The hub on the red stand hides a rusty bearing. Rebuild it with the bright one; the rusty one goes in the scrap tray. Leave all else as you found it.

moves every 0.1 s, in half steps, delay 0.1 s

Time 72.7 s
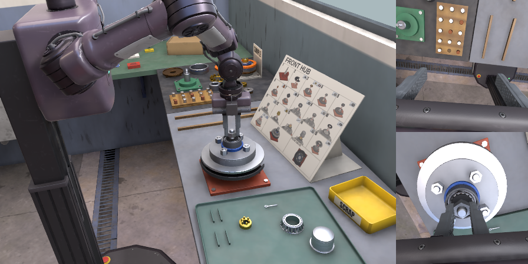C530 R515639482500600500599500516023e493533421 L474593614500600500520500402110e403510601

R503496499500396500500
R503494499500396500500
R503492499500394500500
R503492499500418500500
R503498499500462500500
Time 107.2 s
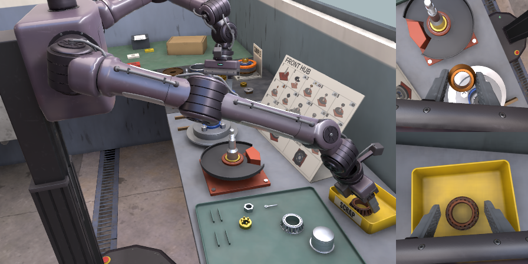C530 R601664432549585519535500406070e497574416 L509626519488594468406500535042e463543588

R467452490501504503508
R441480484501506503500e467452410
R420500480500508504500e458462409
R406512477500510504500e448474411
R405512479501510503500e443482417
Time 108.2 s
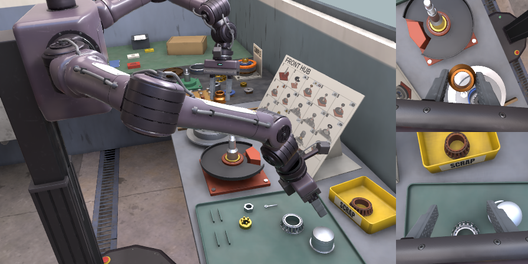C530 R559660422548587509519500402078e473562377 L509626519488594468406500535042e463543588

R462506490501504503500
R485504495
R499502497
hold
R503500499500500500500
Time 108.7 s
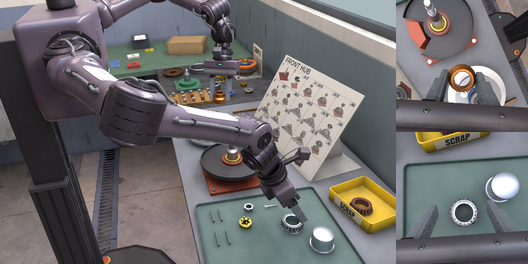C530 R551661421547588508517500401078e469562375 L509626519488594468406500535042e463543588

hold
R504502497
R502518496
R502536496
R502546496
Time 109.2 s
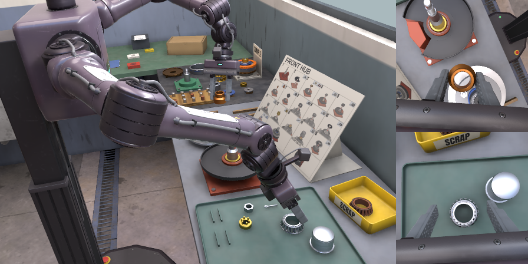C530 R551664421547588508517500401078e470563375 L509626519488594468406500535042e463543588

R503546499
R503538499
R503528499
R502516496
hold
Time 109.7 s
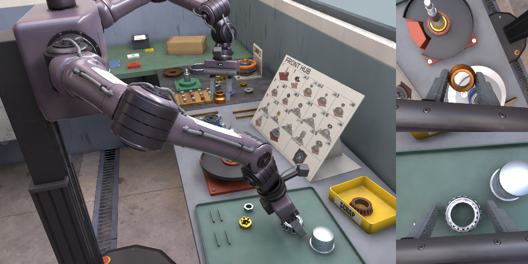C530 R551674420547588508517500401078e473566378 L509626519488594468406500535042e463542588

hold
R501502498500500500500
hold
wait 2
R502500496500500500471
hold
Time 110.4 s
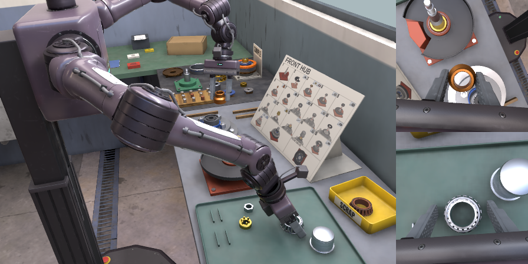C530 R551674420548588508517500401078e473566378 L509626519488594468406500535042e463543588

hold
R503500499
hold
hold
hold
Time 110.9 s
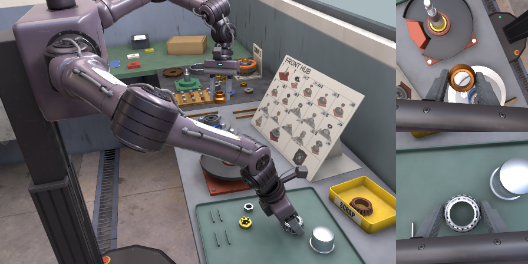C530 R551674420548588508517500401060e473566377 L509626519488594468406500535042e463543588

hold
R503488499
R503474499
R504462500
R503452499
R503434499
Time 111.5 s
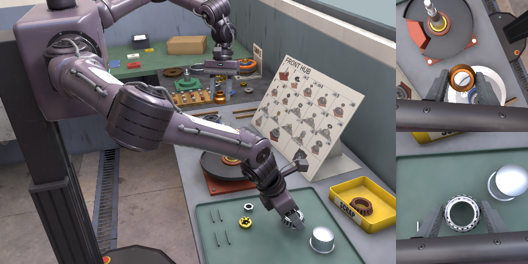C530 R551668420548588508517500401060e471565376 L509626519488594468406500535042e463543588

R503422499
R503416499
R502414501
R498414508
R492418521
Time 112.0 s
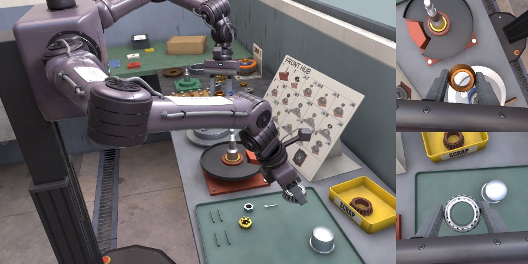C530 R551646421548587508517500401060e465560371 L509626519488594468406500535042e463543588

R482428540
R473442558
R462464575
R457482586e531480522
R455494589
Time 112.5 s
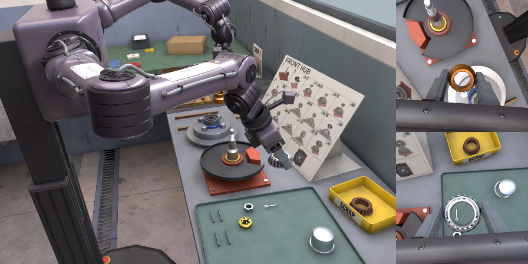C530 R542630436548587508516500401060e466557372 L509626519488594468406500535042e463543588

R454498591
R452502590
R453500588
R452500590
R455500589
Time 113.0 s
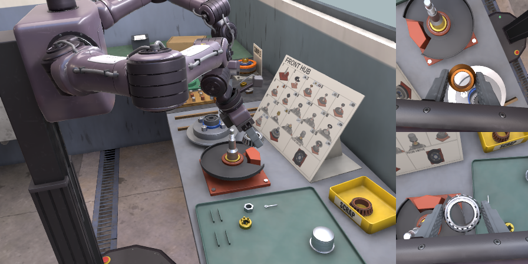C530 R528630464548587508516500401060e483552388 L509626519488594468406500535042e463543588

R458500584e553466585
R463498573e543454589
R473498554e527458574
R481500533e514466552
R493498514e505478525
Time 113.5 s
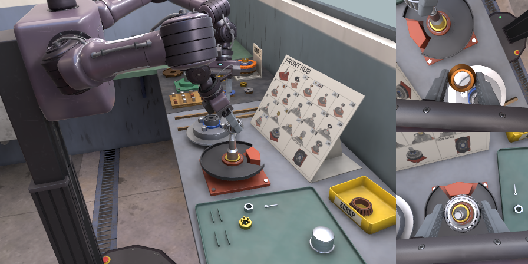C530 R518630482548587508516500401060e493544406 L509626519488594468406500535042e463543587

hold
hold
hold
R503518499
R502538501
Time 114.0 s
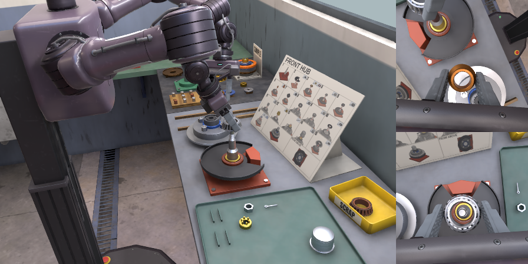C530 R517632483548588508516500401060e494543409 L509626519488594468406500535042e463543587

R504554500
R504564500
R501562498
R501552498e509526513
R502542496501500503500e507518513
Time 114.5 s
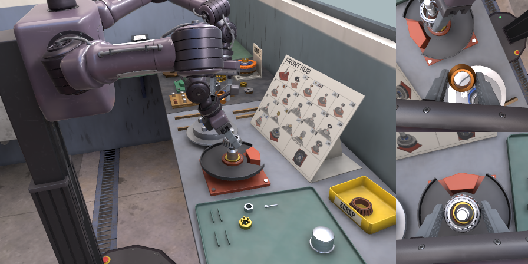C530 R518648483548588508516500401060e496552413 L509626519488594468406500535042e463543587

R501534498e504514509
R503528499
R503528499
R501528498
R501524498
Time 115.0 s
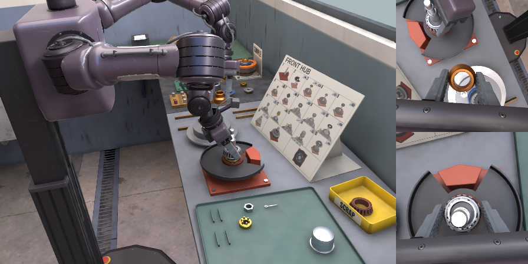C530 R518657483547588508517500401060e497556414 L509626519488594468406500535042e463543587

R503514499
R502504496500500500500
hold
hold
R504506497500500500514
hold
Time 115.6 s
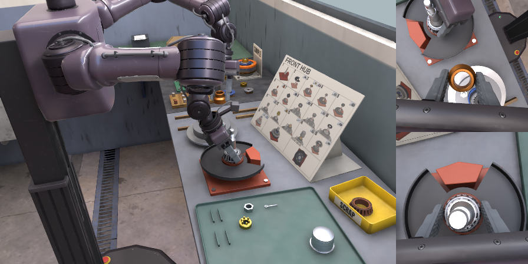C530 R518658483547588508516500401060e498557414 L509626519488594468406500535042e463543587

hold
hold
hold
hold
R499488497
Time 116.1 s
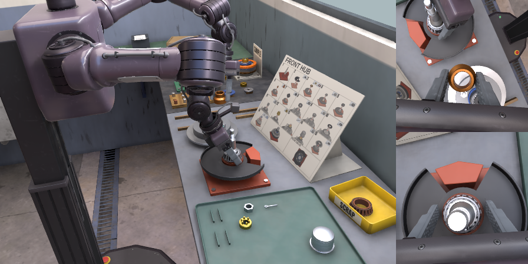C530 R518659483547588508516500401074e498558414 L509626519488594468406500535042e463543587

R495470497
R493448496
R491426495
R489414495499500502500e490446493
R489408495e487440491
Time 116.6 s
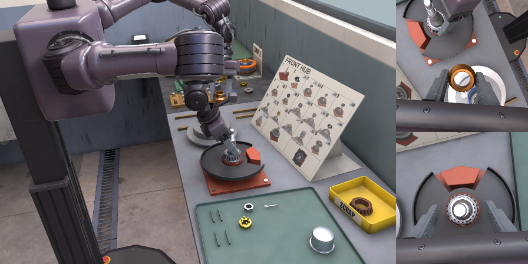C530 R516649483548588508517500401074e496552412 L509626519488594468406500535042e463543587

R491420487505508503500 L505498489
R498442472512518506500 L508498471
R506466452522534514500 L513498448
R514488429532550521500 L516498432
R518498415537560523500 L517498421
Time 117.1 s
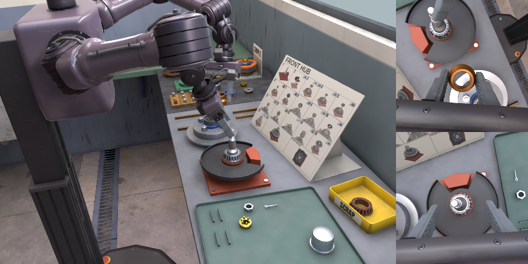C530 R514630475543590511497514401074e486546393 L511626511488594468406500535042e467543581

R518502411538566526500 L516498419
R516502414537568528500 L517498421e522498448
R516500420533564528500 L518498424e519498445
R515500436524552523500 L517504430e517504448
R513500453516536517500 L514512437
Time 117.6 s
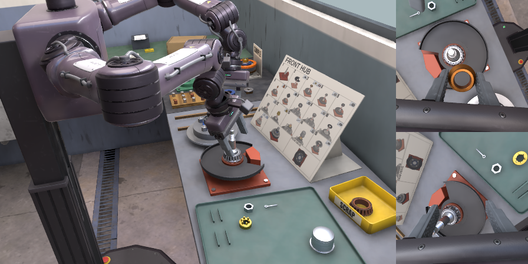C530 R517630453530593520440535428074e468554374 L514626491488594468406500535042e473544567

R509500473511522510500 L511526456
R505500489 L508548479
R504500497 L505562494
L504562497
L503554499
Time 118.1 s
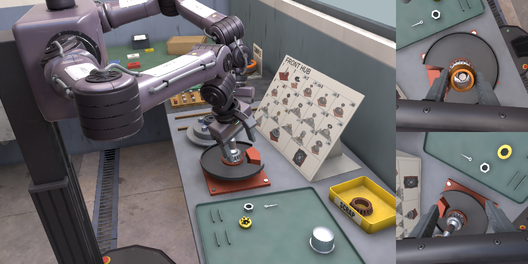C530 R519630447526594523425535443074e462556370 L516638482488594468406500535042e477552557

L503544499
L503536499
L501532498
L504534500
L505532498
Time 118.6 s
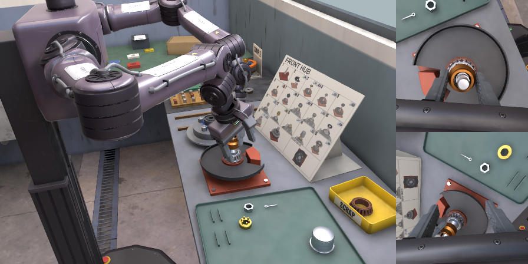C530 R519630446526594523425535443074e462556370 L515648482488594467406500535042e477558556

L504522500
L504508500
hold
hold
L503502499500500500516
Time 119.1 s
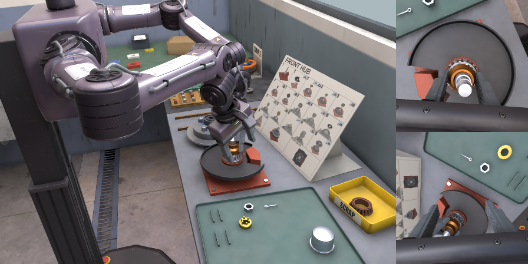C530 R519630447526594523425535443074e462556370 L516653482488594468406500535042e478560555

hold
hold
hold
hold
hold
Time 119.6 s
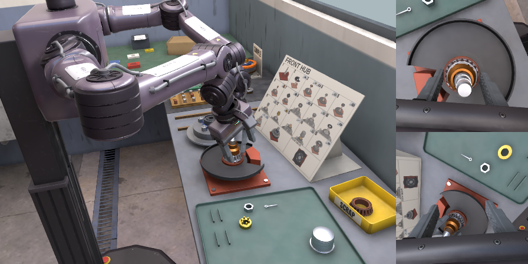C530 R519630447526594523425535443074e462556370 L516654482488594468406500535058e478561556

L504496500
L507482508
L510464516e497470523
L514442530e492454529
R502500501501502503460 L518426540
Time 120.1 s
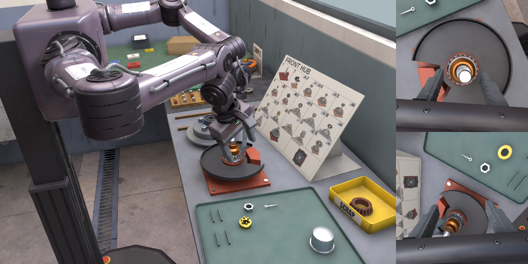C530 R519630447526594523425535443074e462556370 L517646486489594467406501535058e477555559

R495500518504512506460 L515432550
R490498538509524509460e519488512 L510450561
R482500563514538516460e535482524 L500482576
R476500584518550522474 L492508588501500503474
R471500597519558525500 L487524597
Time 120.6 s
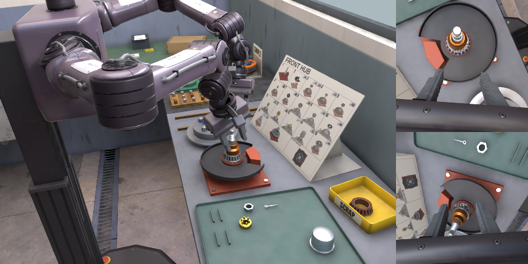C530 R515630457522594525412530464037e468553374 L518636502489594468406500535058e473548570

R469498601520562528500 L485528600
R466498602519562530500 L485530600
R466500602519560530500e557492569 L484528597
R469504601515550523500e555494577 L483528599
R472508600509536518500e554500588 L483528599
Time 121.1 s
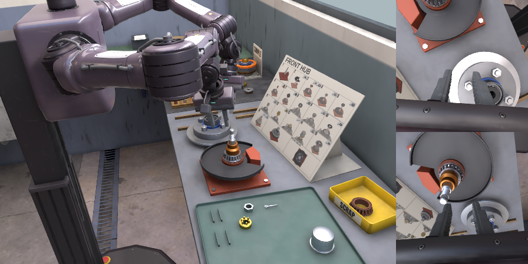C530 R505631489513594531404505526032e488551396 L513645534488594468406500534032e462550591

R475514602506520510500e550504597 L486526594
R480518602 L489524584
R481518600 L491518563
R482518598 L494510539e479494519
R481520596e517508614 L500504518
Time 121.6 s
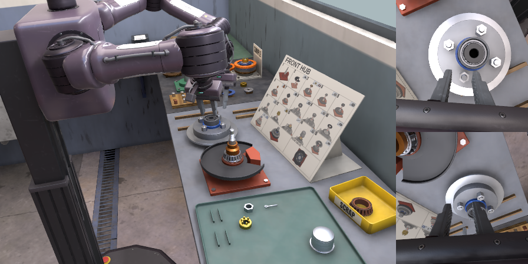C530 R498636518512594532406500534032e499554424 L509651554488594467406500535032e455551599

R481526591e509510607
R485542569502500501500
R492558543
R499554520
R503538504
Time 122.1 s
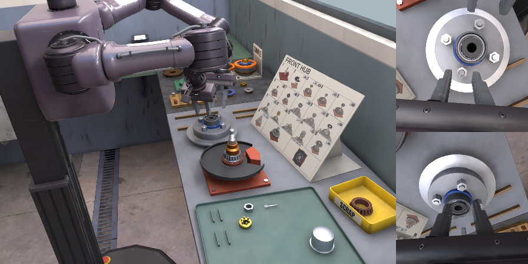C530 R494648535512594532406500535032e500561442 L509651555488594468406500535032e455550599

R502520496500500500500 L501498498
hold
hold
hold
R504516497 L505516498
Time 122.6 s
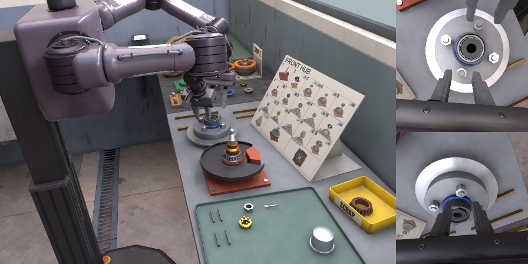C530 R494651535512594532406500535032e500562443 L509651555488594468406500535032e455550599

R502532496 L504534497
R502540496e499516511 L501540498500502500500
R502538496e497512514 L503538499
R501532498 L503532499
R501522498 L501524498
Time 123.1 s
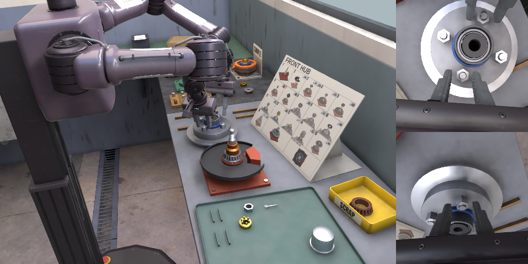C530 R494661534512594532406500535032e500567444 L509661554488594468406500535032e457556597

R501510498 L503512499
hold
R504500497
R504500497500500500476 L501498498500500500476
hold
L504498497
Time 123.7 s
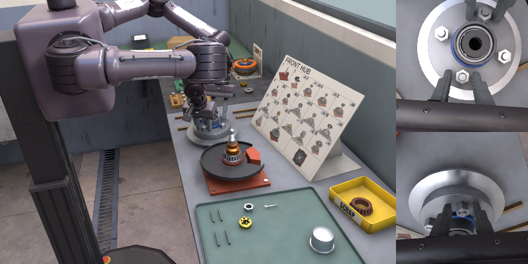C530 R494662534512594532406500535032e500568444 L509662554488594468406500535032e458557597

hold
hold
hold
hold
hold
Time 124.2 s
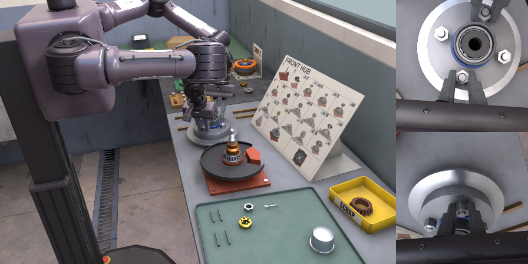C530 R494662534512594532406500534018e500568444 L509662554488594468406500535018e458557597

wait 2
R503488499 L503488499
R503478499 L503478499
R503466499 L504466497
R503456499 L504456497
R499452497 L502452496
R499456497 L500456496
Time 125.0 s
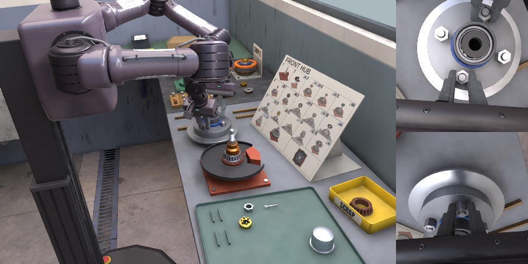C530 R495659535511594531406500535018e500565443 L509659555488594468406500535018e456554599

R500448496 L503448499
R502450496 L504450500
R503456499 L505456503
R499464497 L502464501
R500454496 L503454499
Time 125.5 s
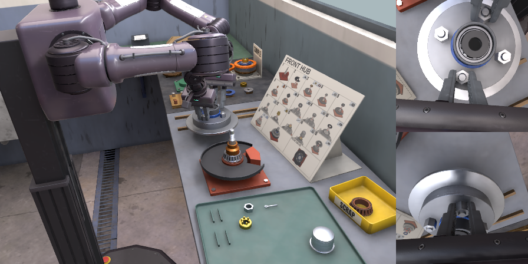C530 R494650534511594531406500535018e500561442 L509650555488594468406500535018e454550600

R500442496e499470506 L503442499
R501428494e498462499 L502428496
R502420487e497462496 L503418490
R505420471e497460480 L506420474
R509426455e496462464 L513426457
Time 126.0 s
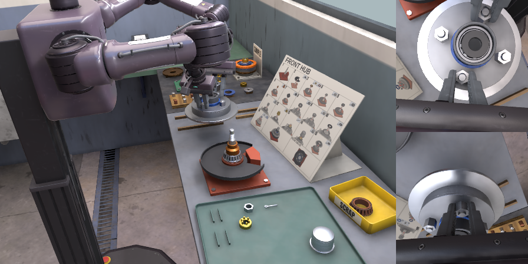C530 R495635533511594531406500535018e500553438 L509635553488594468406500535018e452543600

R513436439e495472448 L516438441
R517444430e491472437 L518444433
R516448428e487474437 L519448431
R516448428e483478436 L519448431
R516452428e480482434 L519452431
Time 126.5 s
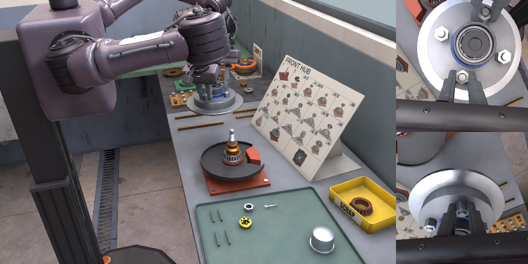C530 R499622516511594532406500535018e497547419 L513622536488594468406500535018e458538591

R517458426e476488432 L518458429
R517466421e471492425 L520466425
R518472420e467496427 L521472423
R519480418e464504430 L520480420
R517484417e458504432 L520484420
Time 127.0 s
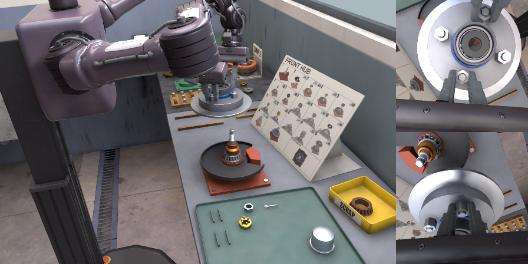C530 R503616498511594532406500534018e491546402 L517616518488594468406500535018e465536581

R516486419e455506435 L520486420
R517486421e454508441 L520486425
R515492429e456510449 L518492433
R514504442e463512461 L516504446
R506522465e478516478 L509522469
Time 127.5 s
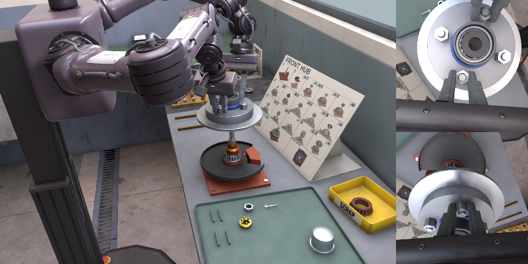C530 R508616475512594532406500534018e477551382 L522616495488594468406500535018e473538562

R503532486e488510487 L505532489
R501532498 L504532502
R500522500 L503524504
R499506497 L502506501
L501492498
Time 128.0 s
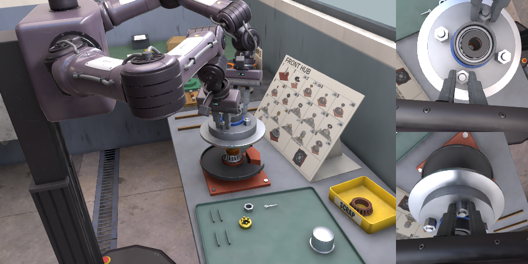C530 R509627473511594532406500534018e477554381 L523627493488594468406500535018e474544561

hold
hold
R499486497
hold
R499488497 L502488501
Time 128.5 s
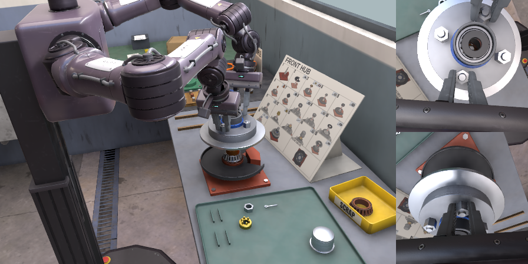C530 R509627472512594532406500535018e477554381 L523627492488594468406500535018e475544561

R497500496 L500500500
R496514496 L498514499
R496522496 L498520499
R497520496 L500520500
R497516496 L500516500
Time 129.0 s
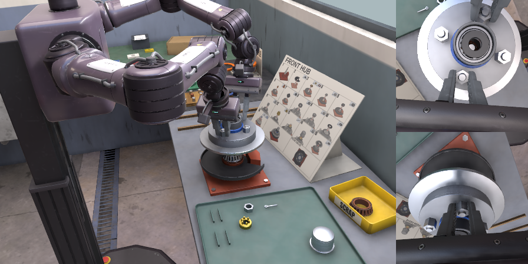C530 R508634472512594532406500535018e477557381 L523633492488594468406500535018e475548561

R497512496 L500512500498500499500
R499508497 L500508500
R499508497 L502506501e500504500
R499506497503502499500 L502506501e500506500
R497508496 L500506500e499502506
